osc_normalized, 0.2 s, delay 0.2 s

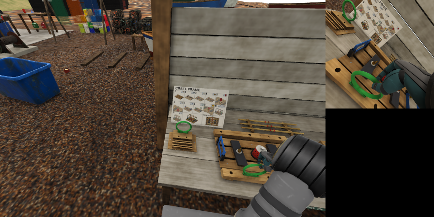R 408 -271 170, -4 0 -100, 100 -1 -4, 1, tips 13 29 104, 13 48 105, 5 37 53. Base. Camera 23 169 815, 75 10 -65, 13 -99 0

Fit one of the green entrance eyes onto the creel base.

[0.000, 0.000, 0.000, 0.000, 0.000, 0.000, 1.00, -0.002, -0.020, 0.006, -0.004, 0.019, 0.011, 0.000, 0.006, -0.005, 0.000, 0.000, 0.000]
